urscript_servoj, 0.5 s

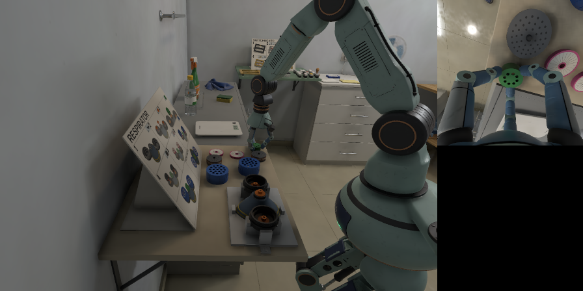R joints 32 25 115 9 32 -43, 356 -239 24, 1 -1 -100, 100 7 1, 35, tips 0 -24 145, 23 13 145, -22 13 145. Torso joints 264. Base. Camera 322 717 499, 18 -87 -46, -98 -21 3
servoj([0.5670, 0.4342, 2.0122, 0.1528, 0.5621, -0.7583])
rq_move(193)
set_thumb([0.000, -0.024, 0.145])
set_index([0.023, 0.013, 0.145])
set_middle([-0.022, 0.013, 0.145])
set_torso([0.264])
set_base([0.000, 0.000, 0.0000])

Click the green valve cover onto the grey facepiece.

servoj([0.5506, 0.3622, 2.0296, 0.1370, 0.6143, -0.7246])
rq_move(219)
set_thumb([0.000, 0.004, 0.129])
set_index([-0.012, -0.007, 0.120])
set_middle([0.012, -0.008, 0.121])
